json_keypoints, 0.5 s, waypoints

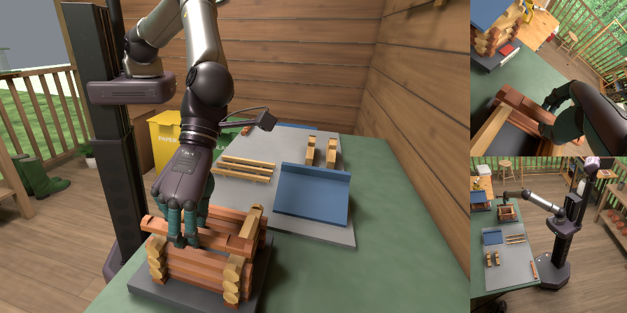R 272 -667 153, 0 1 -100, -39 -92 0, 21, tips 15 28 124, 24 64 126, 6 64 125, -10 43 56, -22 42 51. Base. Camera 305 -966 438, 9 89 -45, 100 -9 2
{"arm": {"points": [272.2, -667.8, 273.4, 280.0, -648.4, 153.5, 264.2, -685.8, 153.3], "thumb": [15.2, 28.4, 124.0], "index": [24.2, 63.7, 125.6], "middle": [5.9, 64.2, 125.0], "ring": [-10.0, 43.2, 55.7], "little": [-21.9, 41.6, 50.8]}, "base": [0.0, 0.0, 0.000]}

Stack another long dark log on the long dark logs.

{"arm": {"points": [272.6, -667.6, 253.5, 276.8, -655.5, 133.4, 266.3, -679.3, 133.5], "thumb": [17.2, 48.6, 117.3], "index": [21.9, 52.8, 122.4], "middle": [6.1, 55.7, 121.3], "ring": [-10.1, 43.5, 55.6], "little": [-21.5, 41.6, 50.8]}, "base": [0.0, 0.2, 0.000]}
